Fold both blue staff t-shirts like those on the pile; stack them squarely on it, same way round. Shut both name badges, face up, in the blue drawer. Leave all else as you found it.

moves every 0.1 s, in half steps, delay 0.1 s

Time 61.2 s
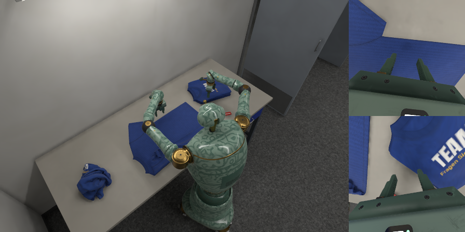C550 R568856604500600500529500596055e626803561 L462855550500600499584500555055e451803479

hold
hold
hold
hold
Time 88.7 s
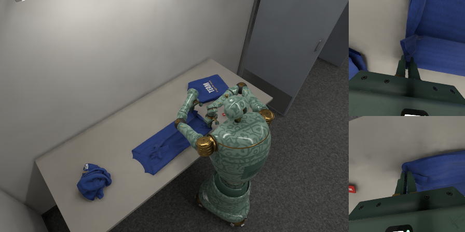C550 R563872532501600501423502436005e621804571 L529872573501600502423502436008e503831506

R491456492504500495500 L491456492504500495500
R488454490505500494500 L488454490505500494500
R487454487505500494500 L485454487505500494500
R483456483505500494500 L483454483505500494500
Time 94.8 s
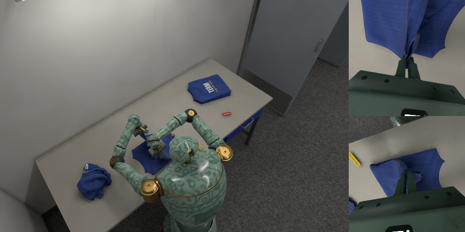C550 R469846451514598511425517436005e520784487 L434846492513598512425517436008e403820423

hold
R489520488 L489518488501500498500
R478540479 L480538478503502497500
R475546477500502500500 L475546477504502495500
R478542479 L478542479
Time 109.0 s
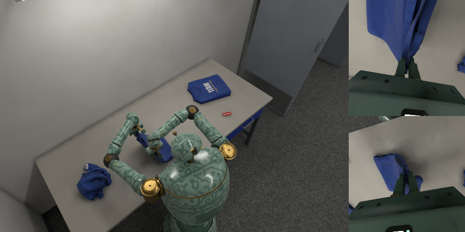C550 R461834448494599513424504435010e523767481 L424834488494599514424504435010e401797415

R503460521506496508500 L505460522505496510500
R506460521505496510500 L506460521505498510500
R506460521507496511500 L504460519508498509500
R505460522506496508500 L502460520508496509500
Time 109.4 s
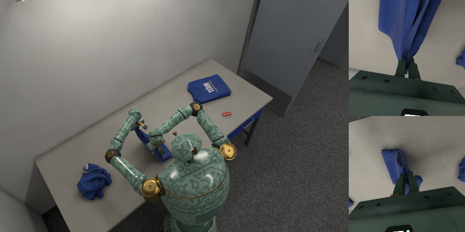C550 R462826453487598517426502433010e529761482 L425826493487598517426502433010e405791419

R505458522506496505500 L500458518508494506500
R506456521507494504500 L500456518509494505500
R506454521507494504500 L500454518510494506500
R508452522506494502500 L500452518510494506500
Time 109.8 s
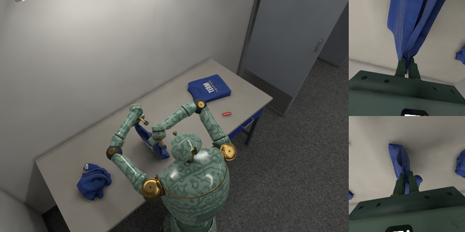C550 R463817457483596521428503430010e534756483 L425816497482596523429503430010e407786421

R508450522506492502500 L497450519510494506500
R506450524506492502500 L497450519510494506500
R506452524506494502500 L497450519512494505500
R509452523507494501500 L497454516512492505500
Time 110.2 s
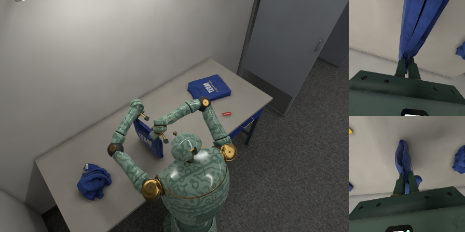C550 R464806463480595524432504427010e540751482 L425806501477593529432506427010e410780423

R509456523507494501500 L498456514510492506500
R511460525506494502500 L501460511510494506500
R512464526507492504500 L501464508510494506500
R512468526507492504500 L500470506512492505500
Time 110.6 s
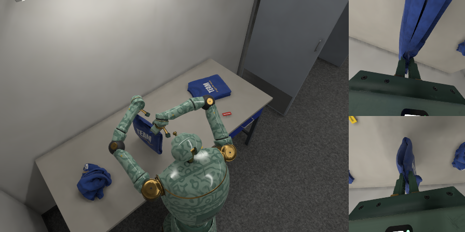C550 R466798469477593528436507424010e546747482 L425798504472590534435508424010e412776424

R512474526508488499500 L502472504512488502500
R514476527508482496500 L502476501511484496500
R517478530510480495500 L503480500511482493500
R518478531510480495500 L504480498512482495500
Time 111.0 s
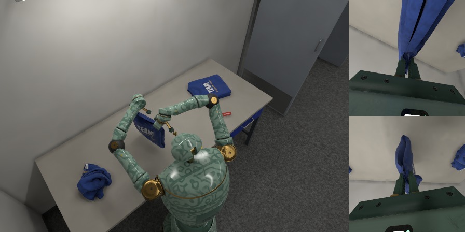C550 R469793475475592531445513417010e551745482 L425792504470587538444516419010e413773423

R520480532510480495500 L504478498512480495500
R518482534510480495500 L504480495511480493500
R520482535510480495500 L504482495510482495500
R521482534508482496500 L504484495510482495500
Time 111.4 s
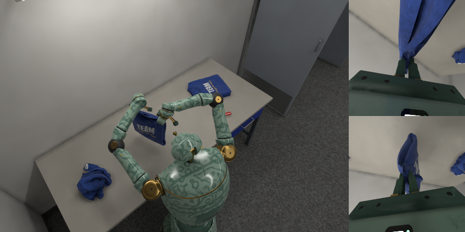C550 R473789482474591533459520411010e557744483 L426788504468585541457525413010e413770422

R523484535510482498500 L505484497511482493500
R523486535511480496500 L507486495511482493500
R523488535510480495500 L505488494511480493500
R521490537510480495500 L505490494511480493500
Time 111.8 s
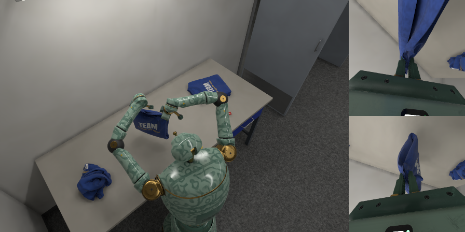C550 R478786490472589535473527408010e564744485 L427786503466584543470534411009e413768421

R521492537510480495500 L507492495511482496500
R523496535510480495500 L508494496510482495500
R523498535511482493500 L511498496511482491500
R523498538513484490500 L515498494512484486500
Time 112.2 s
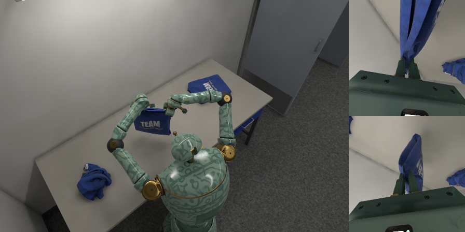C550 R483785498470588537488535407010e571746486 L429785502464582545485542410009e413766420

R523498538515484489500 L516498493510484485500
R523496538513484488500 L521498494510484485500
R522498539513484488500 L527498496510484485500
R523498541513484488500 L529498496510484485500
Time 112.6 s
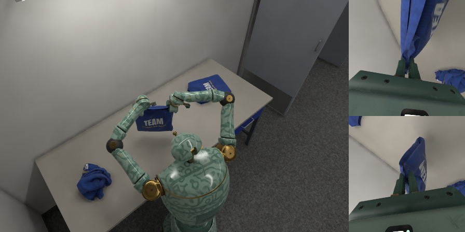C550 R487785507473587542503544410010e574746486 L433785501468582547500550413009e413765419

R523500541515484489500 L532500496510486485500
R523498538515484489500 L535500496510486485500
R525498539514484486500 L539498497511484483500
R525498539513484488500 L539498497511484483500
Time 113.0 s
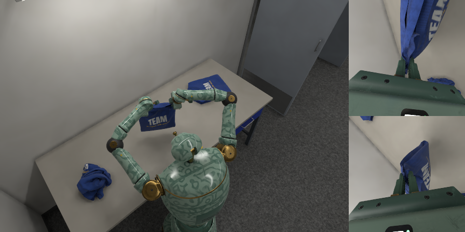C550 R493785516476585547518552416010e578747486 L441785501472582550516555418009e414763419

R523498538515484489500 L541498495510486485500
R524498536515484489500 L541498495510484485500
R526498535513484488500 L541498498510484482500
R524498533513484488500 L541498498509486484500
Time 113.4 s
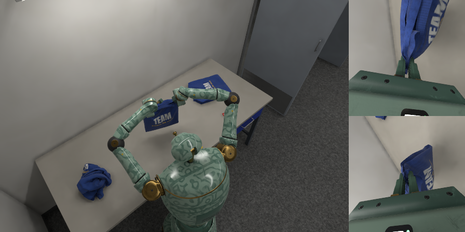C550 R498785524477582553532557425010e582748486 L449785500476581554532559426009e416761420

R524498533513486488500 L541498498506486484500
R525498532512488486500 L541498498504486483500
R527498530510488488500 L544498498504486483500
R525498532510488488500 L545498499503486484500
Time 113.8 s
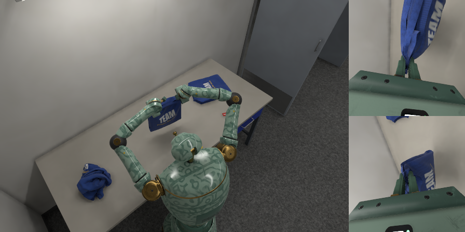C550 R503785532479580557545559433010e585748486 L459785500481582554547556432009e419759422

R525498532509488486500 L548498502501486483500
R524498531510488485500 L551498501501486483500
R525498529510488485500 L551498501501486483500
R525498529509488486500 L551498501504486483500
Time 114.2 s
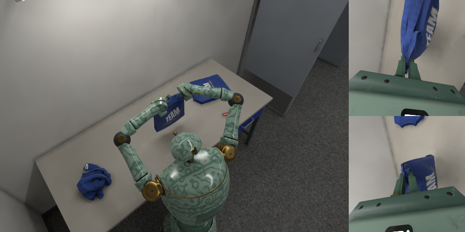C550 R508785539482578560557558442010e588749486 L469785501485583553560550438009e425757425

R524498528510488488500 L554498501504486483500
R525500526510488488500 L554498501501486483500
R528500526509488486500 L556498502501486483500
R526498525509488486500 L554498504504486483500
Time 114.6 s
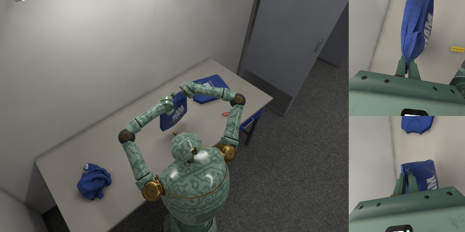C550 R514785545483575563567556451010e591750486 L481785502490584553572543446009e432755427

R526498525512488486500 L554498504504486483500
R525498523512488486500 L554498504503488481500
R526498522507486485500 L554498504498488480500
R527498520506486484500e515516504 L553496506495488478500
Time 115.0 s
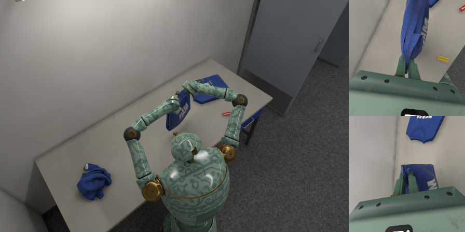C550 R519785550485573567577551462010e594752486 L493785503497585553583532454009e439754430

R527498520507484482500 L556496505495488478500
R526500522507484482500 L556498505497488476500
R526498519506484484500 L556498505495488475500
R526498519504484483500 L556498505494488476500
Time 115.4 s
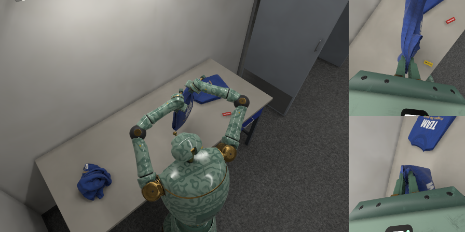C550 R525785555486572568587542474010e597754486 L505785505507586550591515461009e447755433

R524498521506484481500e512512502 L556496508495488478500
R526498519507484482500e513520506 L559496508497488476500
R524498518506484484500 L559498508495488475500
R524498518506484484500 L559498508494490476500
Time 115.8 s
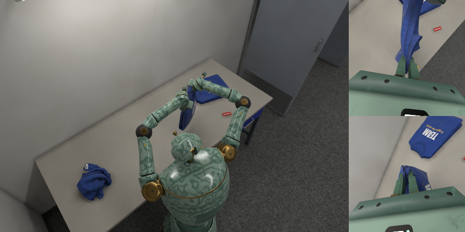C550 R530785559487572568594531486010e600757486 L517785507517587547595498469009e455756435

R524498518507484482500 L559496511495490478500
R523498517506486484495 L556496508495490478500
R512498510503492490500 L536498504497492485500
R503498503
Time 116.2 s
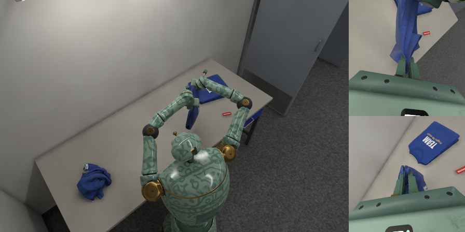C550 R535785563488571569598521496009e602758486 L528785509526585545596483476009e462759437

hold
hold
hold
hold
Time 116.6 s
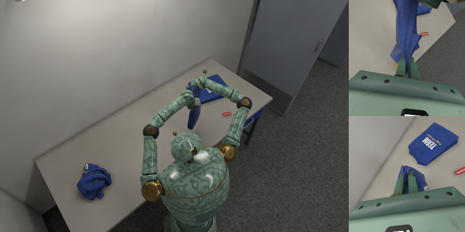C550 R535785562488571569598521496009e602758486 L528785509526585546596483477009e462759437

hold
E498497
E483479
E458449
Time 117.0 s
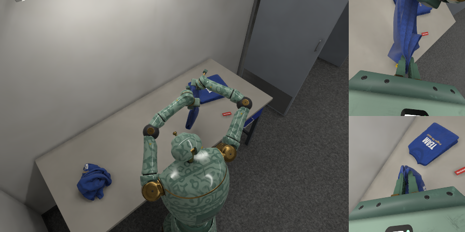C550 R535785562488571569598521496009e602758486 L528785509526585546596483476009e462759437

E434420
E424407
E432416
E455444
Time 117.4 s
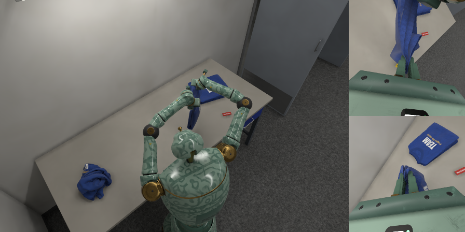C550 R535785562488571569598521496009e602758486 L528785509526585546596483476009e462759437

hold
hold
hold
hold
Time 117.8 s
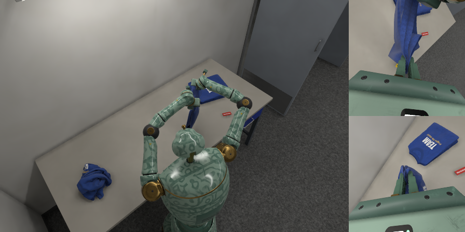C550 R535785562488571569598521496009e602758486 L528785509526585546596483476009e462759437

hold
hold
hold
hold
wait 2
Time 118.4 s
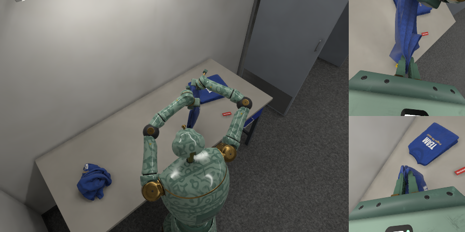C550 R535785562488571569598521496009e602758486 L528785509526585546596483476009e462759437

hold
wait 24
B500498501
B500495502
B500492502
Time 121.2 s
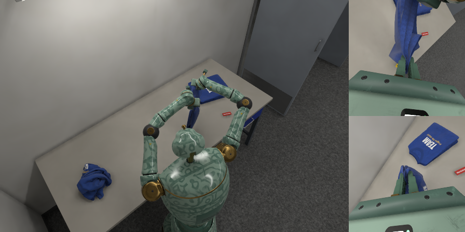C550 R535785563488571569598521496009e602758487 L528785509526585546596483477009e463759437

B500489503
B500486505
B500483507
B500479507
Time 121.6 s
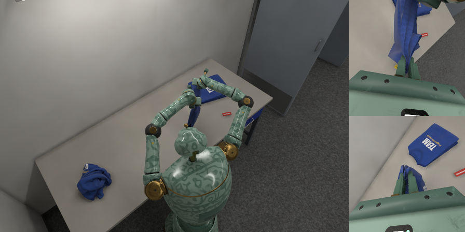C550 R537785565487571569598521497009e606758490 L531785512526585546596483478009e467759439

B499476508
B499473509
B500471510
B500468511
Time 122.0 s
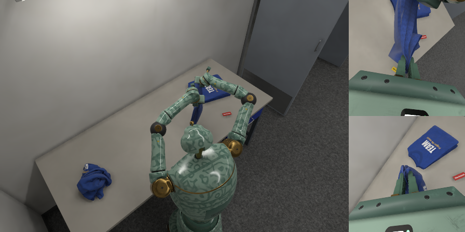C550 R542785570485571569598521500009e613758498 L538785517524585547597483480009e476759443

B500465513
B500462514
B500460514
B500458514
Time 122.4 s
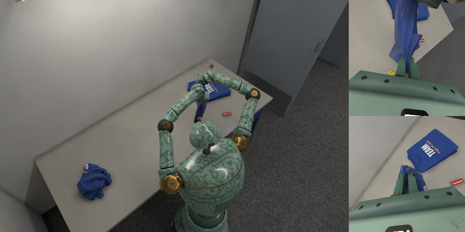C550 R548785578483571568598521504009e622758509 L546785524523585548597483484009e487759448

B500456515
B500453516
B500451517
B500450518
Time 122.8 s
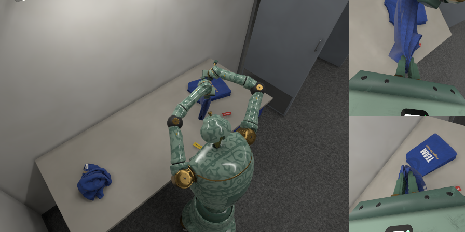C550 R556785588479571567598521508009e633758523 L556785535520585549598483489009e502759456

B500449518
B500447518
B500446519
B500445519
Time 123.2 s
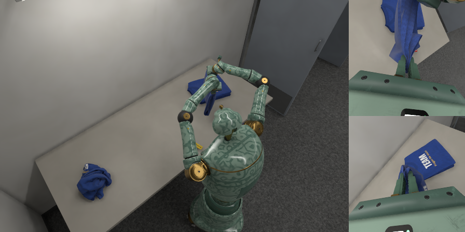C550 R564785600476571566597521513009e645758540 L567785547518585550598483494009e517759466

B500444519
B500443520
B500443520
B500443520
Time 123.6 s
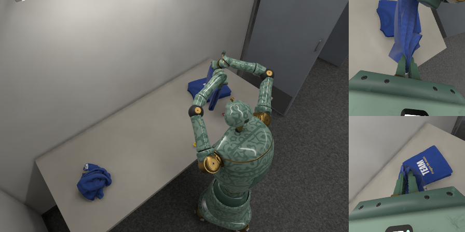C550 R572785614472571565596521519009e657758558 L578785561515585551599483500009e533759477

B500443520
B500443520
B500443520
B500444520
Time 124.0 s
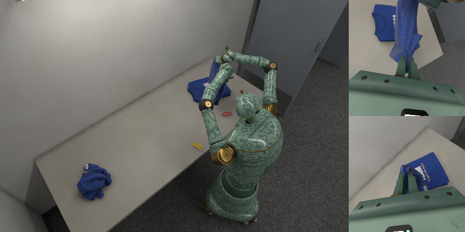C550 R579785628468571563595521525009e667758578 L589785575512585551598483506009e549759489

B500445519
B500445519
B500446518
B500448518
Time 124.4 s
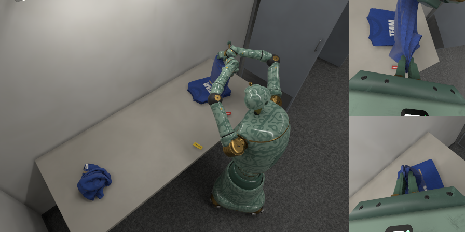C550 R586785643464571561593521530009e676758597 L598785590509585552598483512009e564759502

B500450518
B500451517
B500452516
B500454516
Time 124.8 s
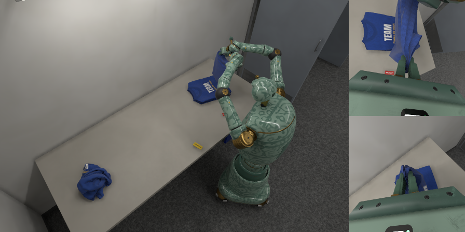C550 R591785656461571559591521535009e683758615 L606785604506585552597483517009e576759514

B500457515
R499498499 B500459514
B499461514
B499464513
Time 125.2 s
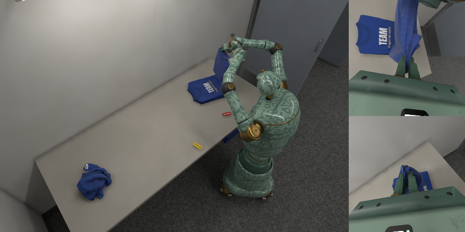C550 R594785668459571557590521539009e689758630 L612785617504585553596483521009e586759524

B500466512
B500469511
B500472510
B500475509
